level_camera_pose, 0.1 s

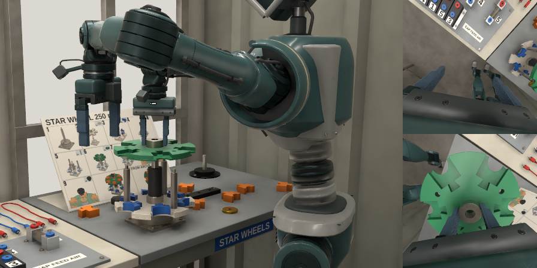R -124 293 1473, 0 100 0, -100 0 7, 47. L -212 216 1141, 0 100 -1, 36 0 93, 110. Base. Camera 527, 0 18 98, 100 -1 0
R469573618500600500400500507047 L447554535500600499536500593110 B500500500

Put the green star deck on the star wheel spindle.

R469574618500600500400500507035
